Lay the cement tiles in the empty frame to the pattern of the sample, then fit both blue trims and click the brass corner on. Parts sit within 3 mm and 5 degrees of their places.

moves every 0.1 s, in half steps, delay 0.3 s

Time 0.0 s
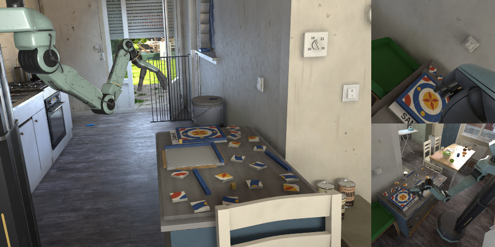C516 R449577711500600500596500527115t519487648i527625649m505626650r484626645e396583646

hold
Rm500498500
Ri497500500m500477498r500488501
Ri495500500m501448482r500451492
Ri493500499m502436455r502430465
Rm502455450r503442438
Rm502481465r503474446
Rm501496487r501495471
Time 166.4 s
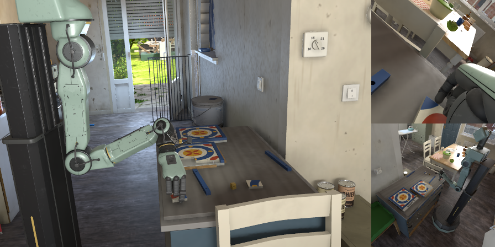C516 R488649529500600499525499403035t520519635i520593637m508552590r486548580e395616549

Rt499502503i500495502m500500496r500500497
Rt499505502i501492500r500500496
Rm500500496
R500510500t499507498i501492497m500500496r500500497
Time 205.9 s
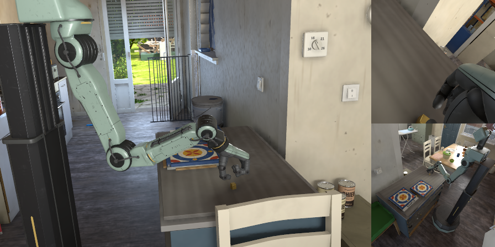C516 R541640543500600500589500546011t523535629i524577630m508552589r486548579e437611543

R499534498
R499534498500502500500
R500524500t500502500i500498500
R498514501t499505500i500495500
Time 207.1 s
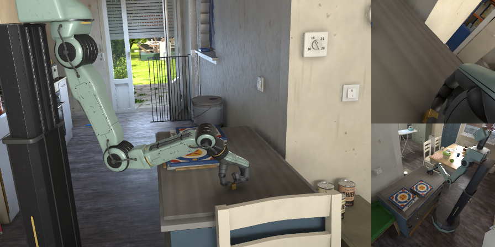C516 R541647543500600500590500544004t522539628i525571630m508552589r486548579e435612544

Rm500500496r500500497
Ri505477486m500500496r500500497
Rt503524486m500500496r500501497
R500500500
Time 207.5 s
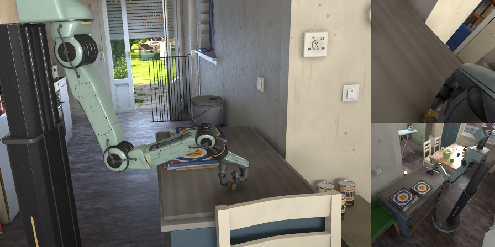C516 R540647543500600500590500544003t522540629i524571631m508552584r487548574e435612544

R500488500i505477485m500500496r500501497
R498474501
R490462509500494500500
R477454520500486500500m500502499r500501498
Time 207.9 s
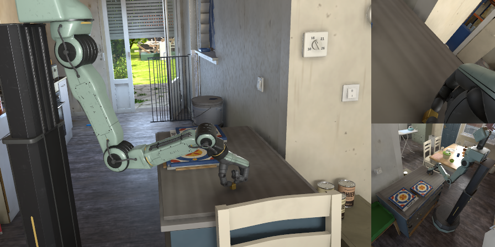C516 R540647543500600500590500544003t522540629i524570631m508552579r486549571e435612544

R455454537500476500500
R434460555500464500500
R417476569500454500500
R407492578501450502500
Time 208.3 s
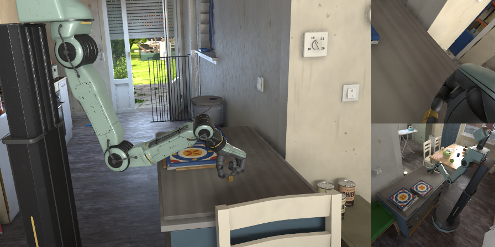C516 R537638546500600500586500551003t522540629i524570631m508553576r486550568e435612544

R402500582501446502500
R402502582501446502500
R402502580501446504500
R402500580501446504500
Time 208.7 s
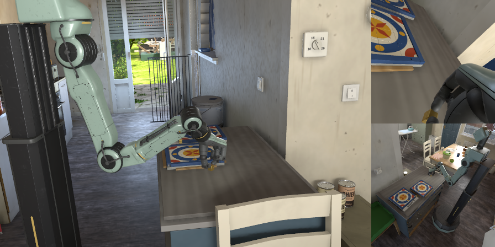C516 R519634561501600499564500577003t522540629i524570631m508554576r486551568e428614547

R400500582501444502500
R402502582503446501500
R413514574503452503500
R425524562501458504500
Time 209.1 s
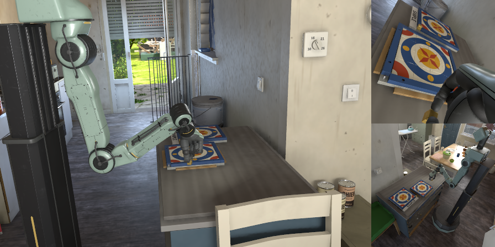C516 R497634579501600499529501596003t522540629i524570631m508554576r486551568e418616550

R447524544501470504500
R467518527503482501500
R485510513503492501500
hold
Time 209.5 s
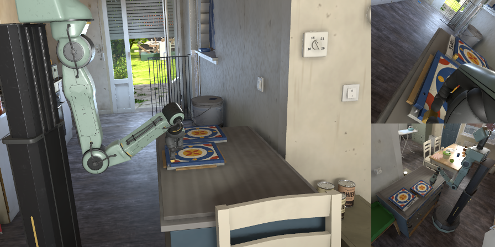C516 R479637594501600499495501600003t522540629i524570631m508554576r486551568e410617551

hold
R500500500
R500502500
R497506499501504502500
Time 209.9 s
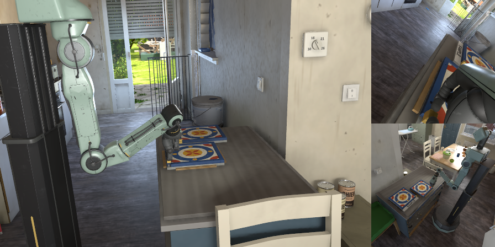C516 R476639596501600500489500599003t522540629i524570631m508554576r486551568e408617551

R497508499501506504500
R497508499
R500506500500502500500
hold
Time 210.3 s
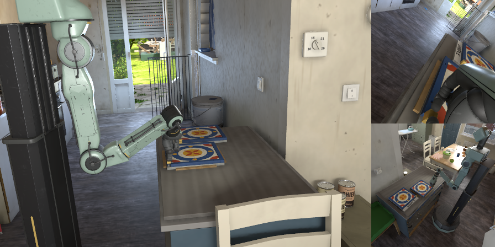C516 R476640596499600500491500600003t522540629i524570631m508554576r486551568e407617551

R503500503
R501502504
R501504502
R500508500
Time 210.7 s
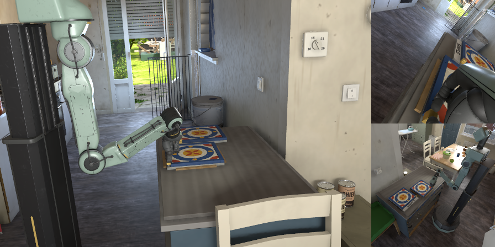C516 R476641596499600500493500600003t522540629i524570631m508554576r486551568e406617551

R500508500
hold
hold
hold
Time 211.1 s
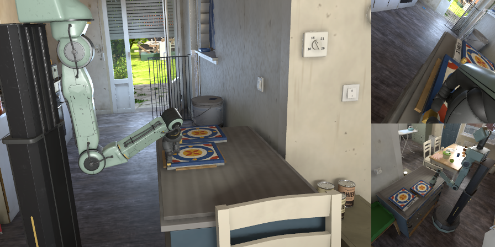C516 R476642596499600500493500600003t522540629i524570631m508554576r486551568e406617551

R501504502
R501506502
R500510500
R501514502
R501516502
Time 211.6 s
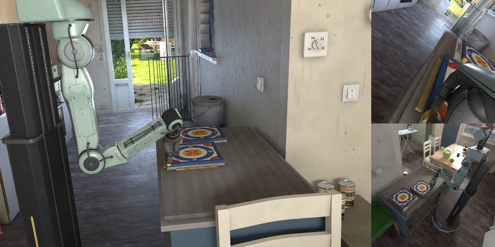C516 R476643596499600500493500600003t522540629i524570631m508554576r486551568e406617551

R500522500
R500528500
R500532500
R500532500
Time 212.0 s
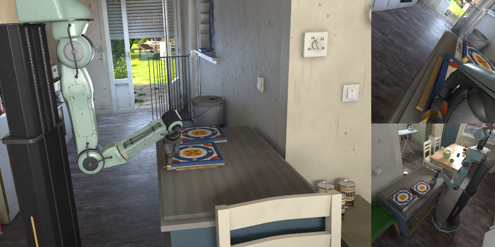C516 R476644596499600501493499600004t522539629i525570631m508554576r486551568e406617551

R500530500
R500522500
R500512500
R500504500
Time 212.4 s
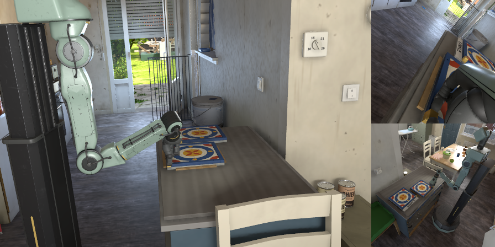C516 R476645597500600501493499600005t522538627i525570629m508554576r486551568e405617551

R500498500
R500496500
R500494500
hold
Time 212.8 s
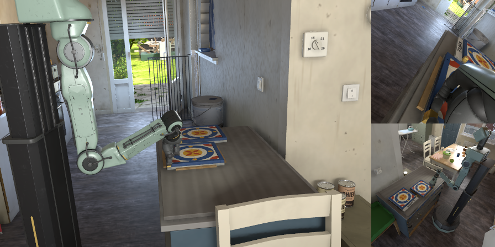C516 R476644597499600500493500600004t522539628i525570630m508554576r486551568e405617551

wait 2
Rt502513494i502488493
R501498502t500500499i500499500
R501500502t500499500i500501500
Rt500499500
Rt500499500i500502500
R500500500t500499500i500502500
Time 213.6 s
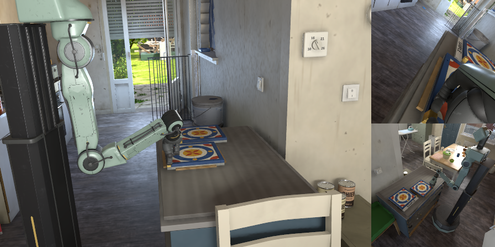C516 R476644597499600500493500600004t522538629i524570631m508554576r486551568e406617551

R500498500t500495500i499505500m500500501r500500501
R500492500t500493501i499507499m500499506r500498506
R500482500t500497499m500500507r500499506
R500474500t500501499i500502499m500500507r500499507
R492470502t500499499i499503500m500500507r500499506
R482468508499500498500t500495500i499506500r500499505
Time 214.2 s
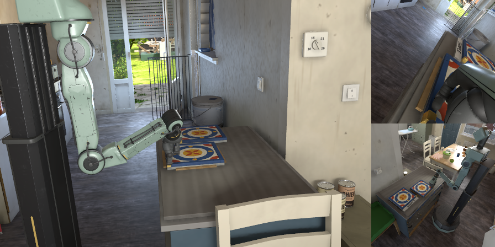C516 R476643597499600500493500600013t522533629i524576631m508553578r486550569e406617551

R462466519t500491502i499509500m499499504
R440464528t499490503i498510502r500500502
R416464540500500500500t496490509i497511508m500500501r500500501
R400466549t497493508i498508509
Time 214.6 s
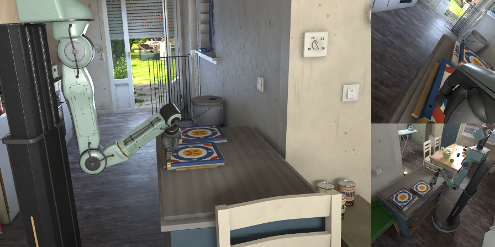C516 R475636597500600500493500600017t522531628i523581631m508553588r487548578e407617551

R405472545t497496506
R423478535t501498502
R456490520
R486498509t501500500
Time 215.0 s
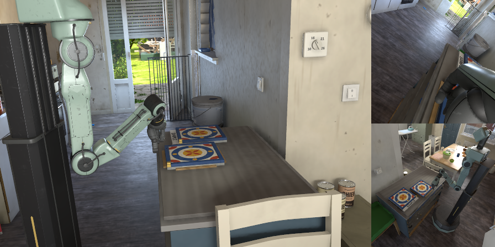C516 R458628606501600499493501600036t519518637i520595638m508553590r487548580e398616547

hold
hold
hold
hold
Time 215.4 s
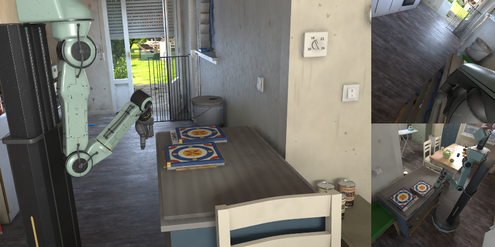C516 R447626611501600499493501600038t520517639i520595640m508553590r487548580e393616543

hold
hold
hold
hold
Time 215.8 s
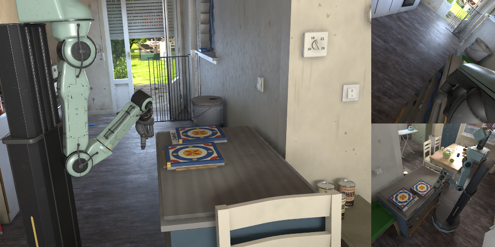C516 R447626611500600500493500600038t519517639i520595640m508553590r487548580e394616544

hold
hold
hold
hold
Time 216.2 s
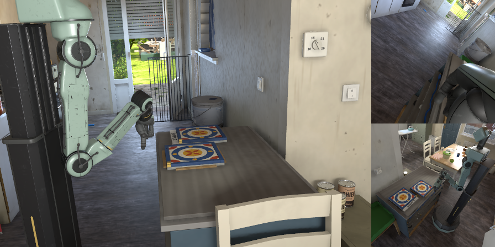C516 R447626611500600500493500600038t519517639i520595640m508553590r487548580e394616544

hold
hold
hold
hold
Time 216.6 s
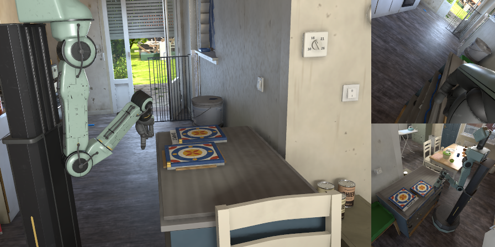C516 R447626611500600500493500600038t519517639i520595640m508553590r487548580e394616544

done
